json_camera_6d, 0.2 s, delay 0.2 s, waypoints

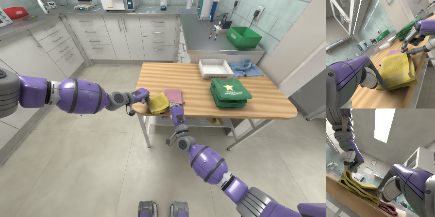R 41 -16 612, -22 -48 85, -9 -86 -50, 0, tips 16 40 122, 16 55 124, 7 45 63, -10 43 56. L -87 -39 646, 23 34 91, -57 81 -16, 0, tips 8 -54 119, 20 -33 117, 6 -46 63, -10 -43 56. Base. Head 0 52. Camera 1310, 0 -62 -78
{"right": {"position": [0.041, -0.016, 0.612], "rotation": [-0.971, 0.191, -0.147, -0.092, -0.859, -0.504], "gripper": 0.000, "thumb": [0.016, 0.040, 0.122], "index": [0.016, 0.055, 0.124], "middle": [0.007, 0.045, 0.063], "ring": [-0.010, 0.043, 0.056]}, "left": {"position": [-0.087, -0.039, 0.646], "rotation": [0.787, 0.482, -0.385, -0.571, 0.806, -0.158], "gripper": 0.000, "thumb": [0.008, -0.054, 0.119], "index": [0.020, -0.033, 0.117], "middle": [0.006, -0.046, 0.063], "ring": [-0.010, -0.043, 0.056]}, "base": [0.000, 0.000, 0.000], "head": [-0.002, 0.902]}

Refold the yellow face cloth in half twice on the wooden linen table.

{"right": {"position": [0.042, -0.011, 0.606], "rotation": [-0.971, 0.190, -0.147, -0.092, -0.859, -0.504], "gripper": 0.006, "thumb": [0.015, 0.030, 0.124], "index": [0.015, 0.062, 0.125], "middle": [0.007, 0.044, 0.074], "ring": [-0.010, 0.040, 0.065]}, "left": {"position": [-0.087, -0.040, 0.645], "rotation": [0.787, 0.483, -0.385, -0.571, 0.806, -0.156], "gripper": 0.000, "thumb": [0.019, -0.079, 0.106], "index": [0.024, -0.015, 0.104], "middle": [0.006, -0.045, 0.063], "ring": [-0.010, -0.043, 0.057]}, "base": [0.000, 0.000, 0.000], "head": [-0.001, 0.902]}
